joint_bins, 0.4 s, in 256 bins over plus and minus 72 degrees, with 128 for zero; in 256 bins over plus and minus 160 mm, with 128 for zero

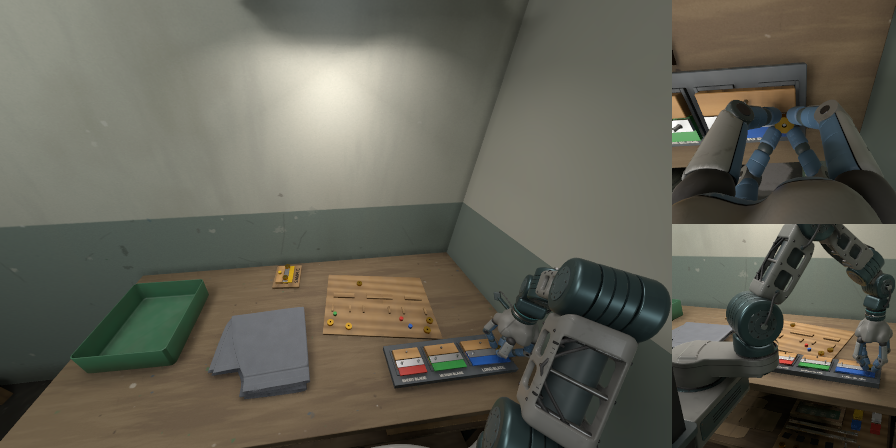R joints 77 -32 29 109 0 43 95, 370 -425 56, 0 0 -100, -76 -66 0, 17, tips 0 -18 157, 18 0 157, 0 19 157, -18 0 157. Torso joints 577. Base. Camera 29 152 772, 85 -10 -52, -12 -99 0

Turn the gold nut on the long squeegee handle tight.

126 130 128 129 128 127 162 4 128 129 127 126 128 127 128 126 127 130 128 127 128 128 128 128
